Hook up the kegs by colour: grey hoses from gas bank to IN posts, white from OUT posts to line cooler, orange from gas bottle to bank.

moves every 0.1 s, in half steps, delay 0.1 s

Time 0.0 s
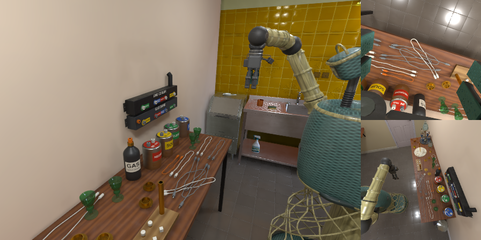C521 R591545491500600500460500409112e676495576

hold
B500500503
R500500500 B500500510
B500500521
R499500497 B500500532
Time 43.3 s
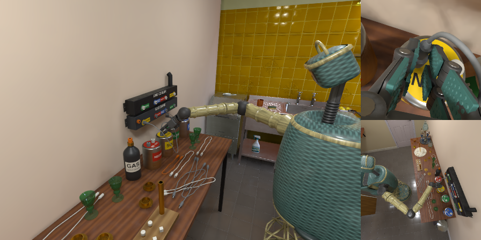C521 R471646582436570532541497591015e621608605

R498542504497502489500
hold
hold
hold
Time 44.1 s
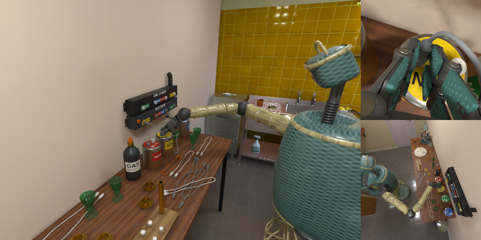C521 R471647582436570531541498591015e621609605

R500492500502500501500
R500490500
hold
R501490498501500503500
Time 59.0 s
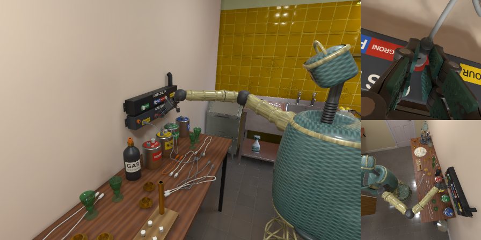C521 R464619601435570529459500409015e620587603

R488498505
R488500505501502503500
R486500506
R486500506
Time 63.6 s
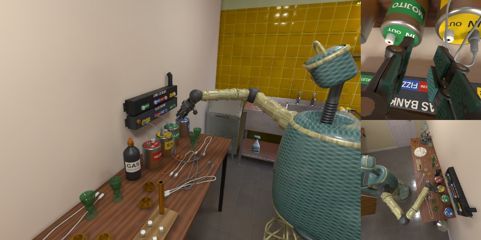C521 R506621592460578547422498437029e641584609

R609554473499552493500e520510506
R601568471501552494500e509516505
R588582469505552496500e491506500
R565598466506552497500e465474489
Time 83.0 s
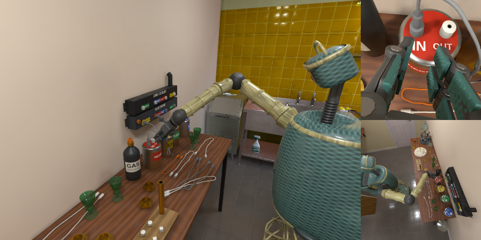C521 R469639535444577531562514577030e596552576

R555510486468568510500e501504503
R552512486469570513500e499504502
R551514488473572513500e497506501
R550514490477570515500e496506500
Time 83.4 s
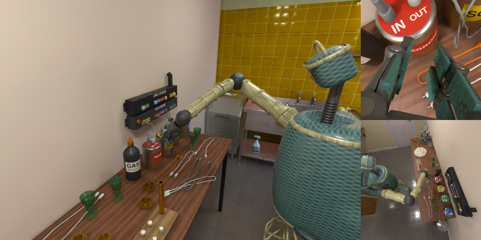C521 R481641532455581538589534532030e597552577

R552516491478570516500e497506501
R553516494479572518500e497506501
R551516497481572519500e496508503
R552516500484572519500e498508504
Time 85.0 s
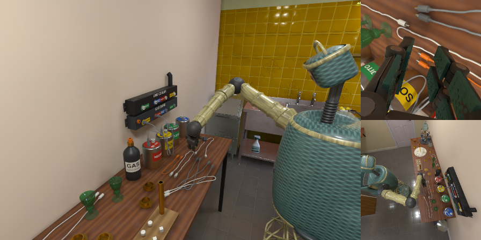C521 R525655539505580560447553434030e599560583

R545524514516568531500e493474483
R544524511517566532500e492488489
R545526510519566532500e487476477
R544530511520566531500e484474474
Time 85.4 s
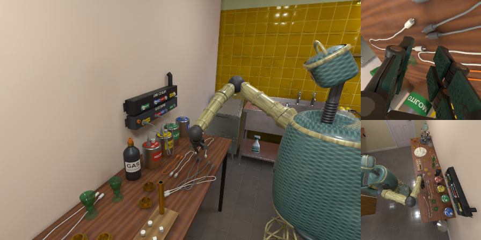C521 R535661542518576563412542475030e598558581

R542530510524566533500e485496485
R542534510526562532500e479496480
R544542511526558529500e474488471
R537546508525550526500
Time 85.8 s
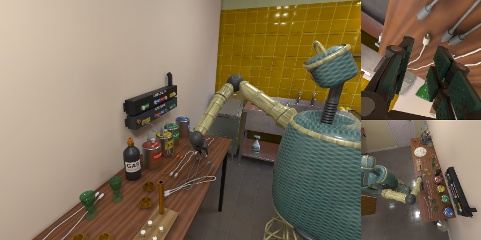C521 R544668545531570564405519526030e594555576

R528550503520540522500e459488457
R514544498511524513500e442444407
R504528497506510505500e438416371
R499518497503504504500e448430379
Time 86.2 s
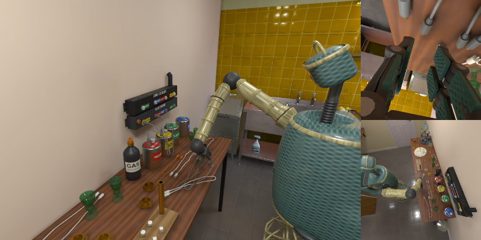C521 R549679546538567564413502550030e585549564

R500514500501504503500e463458411
R501512503e478482451
hold
hold
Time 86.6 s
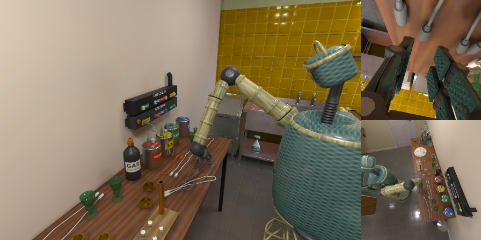C521 R550682546539567564415500552030e576539544

hold
hold
hold
R510514516e495500493
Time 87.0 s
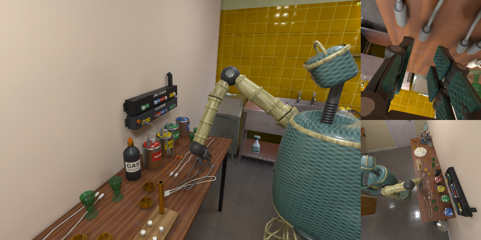C521 R549682546539567564414500552030e576539544

R518528530502502501500e487502482
R522536532e478504468
R518538527e473506461
R510534516e471510460
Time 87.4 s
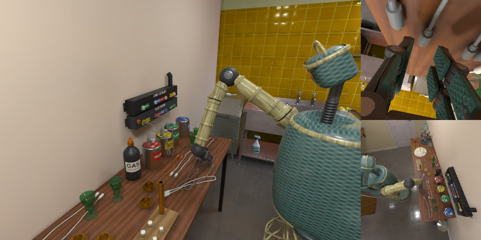C521 R553688551539566564415500553030e574540540

R505528507e475512465
R502516501e484508478
R501504498500500500500e495502493
R500500500
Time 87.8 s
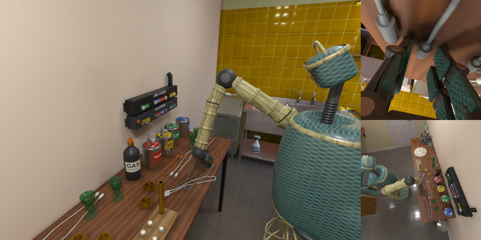C521 R554693553539566564415500553030e569541533

hold
hold
R500500500500500500470
hold
hold
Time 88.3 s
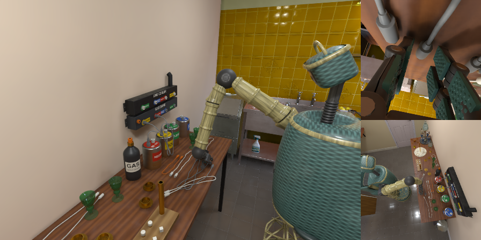C521 R554693553539566564415500553029e569541533

hold
hold
hold
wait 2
R500474500
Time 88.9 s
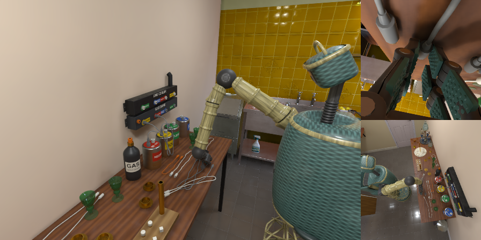C521 R554693553539566564415500553015e569541533

R499448497
R488420485e538442492
R473404470e540438487
R451406455e530446473
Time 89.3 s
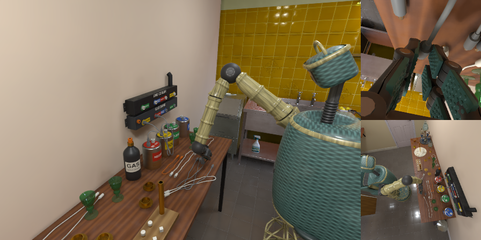C521 R552680551539566564415500552015e574533532

R436418440e514462460
R427426428e501476455
R422432424e494484454
R421438423e489492452
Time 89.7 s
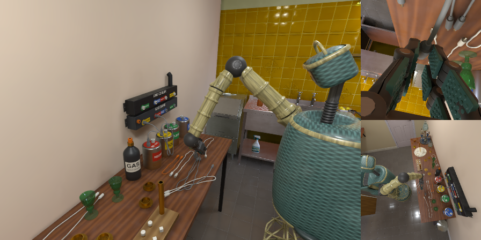C521 R538662538539566564415500553015e578524525

R421442423e485496450
R419440422e483498451
R419440422e483500451
R422436424497498501500e486500452
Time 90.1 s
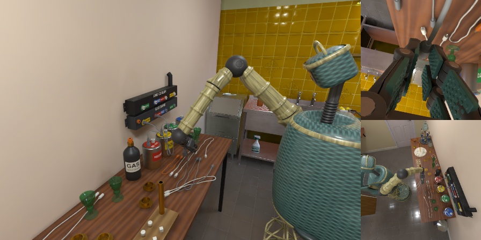C521 R521649521539566564415500553015e576522514

R423430426497494501500e492498455
R429418436496490500500e499490463
R437408443496486500500e508482471
R449396455493484501500e522472480
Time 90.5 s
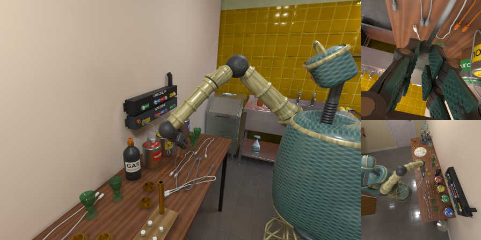C521 R505632506536568564412501548015e574521505

R458388467492484503500e531466489
R472380481492482503500e541458499
R481378493493480501500e548456507
R487376500493478501500e553456514
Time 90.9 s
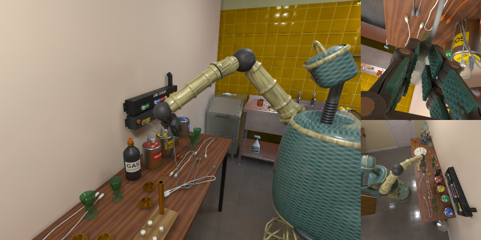C521 R497607499527572564407503536015e581514502

R492376503493478501500e554456517
R495374506493478501500e554458517
R495374504495478502500e553464516
R495376506495478502500e547470513
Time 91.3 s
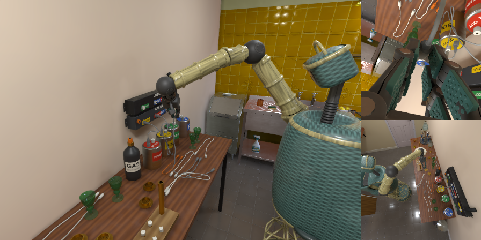C521 R495580500515576563402504520015e593504506

R493374505495478502500e544472511
R494374503495478502500e540476509
R494376503497478501500e535480507
R493374505497478501500e531482505
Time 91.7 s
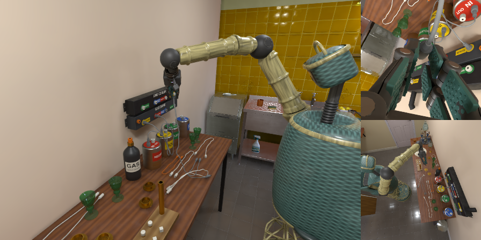C521 R494553501504579562400503503015e602498509

R493376505497476501500e528484503
R494374508498476504500e525486499
R495378513498478504500e521490499
R498398521499480502500e517492506
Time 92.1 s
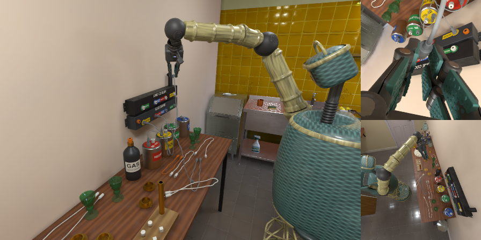C521 R492525502492580559401501485015e609495509

R500420531499482502500e516494513
R502452535499488502500e516496517
R505478534502492501500e514498521
R503494520502496501500
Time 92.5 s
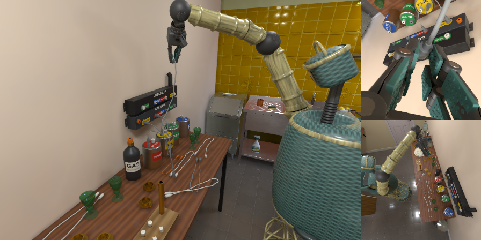C521 R493510509485581557403500474015e612494512

hold
hold
R499500497
hold
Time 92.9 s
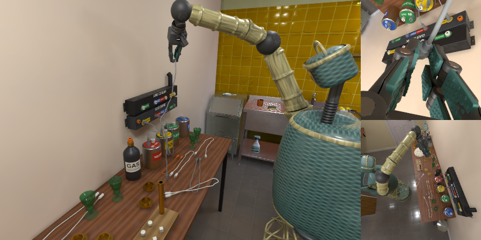C521 R493510510484580558404500473015e613493514

R501500503
R505510521500496500500
R508522545500490500500
R515544571499484502500e542504576
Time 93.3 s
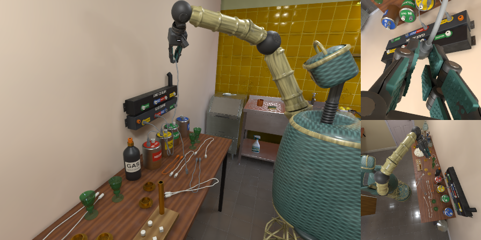C521 R493512513483580558404500471015e614493515

R518566588498480504500e553512597
R518580592498478504500e557520604
R516582591499476502500e555526603
R514582591501476503500e551532601
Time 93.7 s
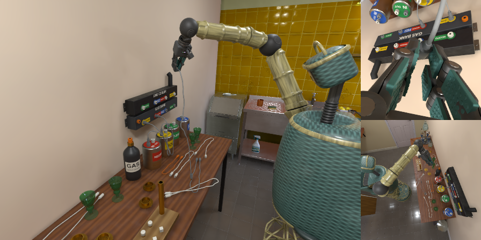C521 R497526532472580554410498456015e625495534

R513580592501478503500e551536598
R514580595501478503500e549542593
R512580594503476504500e546548589
R509582595503476504500e545554586
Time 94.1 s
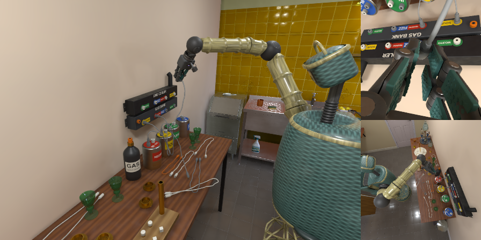C521 R499544553462578549419497442015e635503555

R509578595503478504500e545556582
R509578597504478505500e545560579
R509580597504478505500e542564576
R508580594504478505500e542566571
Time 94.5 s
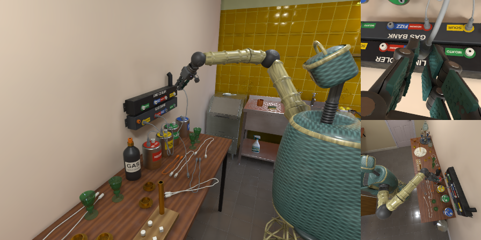C521 R501562574451576544430496428015e645515574

R505580595506478505500e540568566
R500578595506478505500e536570561
R499578594506480505500e530570556
R494580594506480505500e522568549
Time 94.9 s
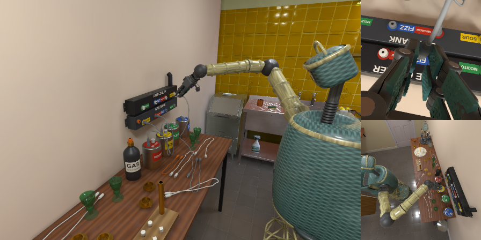C521 R501579595442572538443497418015e653530588

R490580594506482505500e514566543
R481578594506484505500e501562537
R473576592506486505500e487556529
R459564584504490505500e468546519
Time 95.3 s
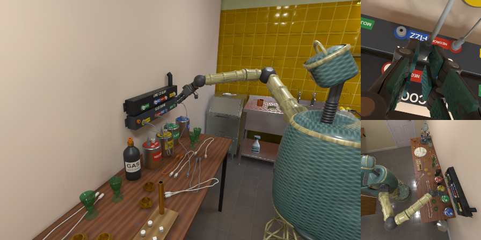C521 R498596616434568532455499411015e656545598

R445548575503494504500e448536509
R444526552e444522500
R449508530502498501500e448512496
R468494510
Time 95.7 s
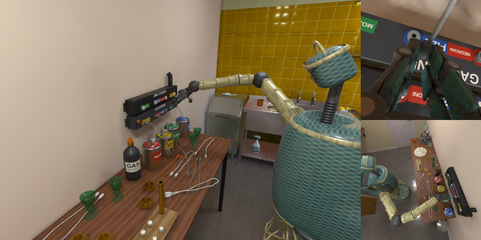C521 R487606631432567530459499409015e647553601

R487492500502500501500
hold
hold
R499498497
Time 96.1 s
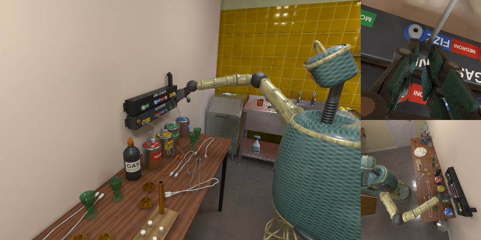C521 R484606631431566531459500409015e642553600

hold
hold
R500496496
hold
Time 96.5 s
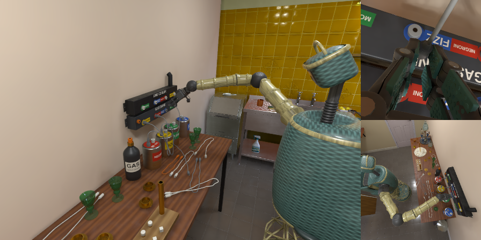C521 R484606631432566531459500409015e642553600

hold
R499498497
hold
R499508502
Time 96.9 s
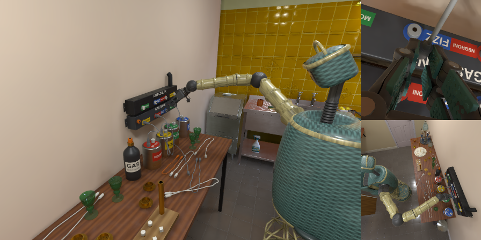C521 R484605631432566531459500409015e642553600

R500528509
R500548513
R500558518e497526510
R497550519501500503500
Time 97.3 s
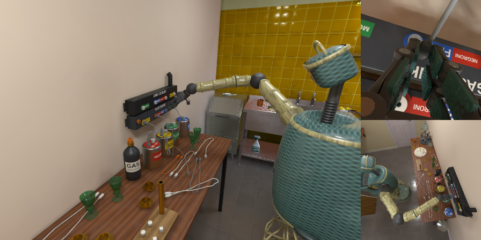C521 R484613633432566530459500409015e641555600

R492534516
R486518511
R484504505
R485500503
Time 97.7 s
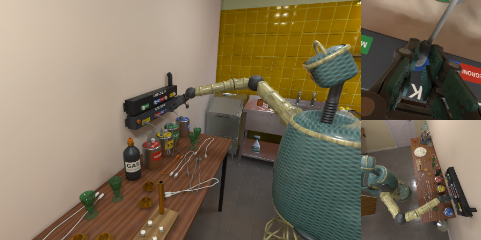C521 R482620637431565531459500409015e639559601

R487498504
R487498504
R485498503502500501500
R485498503
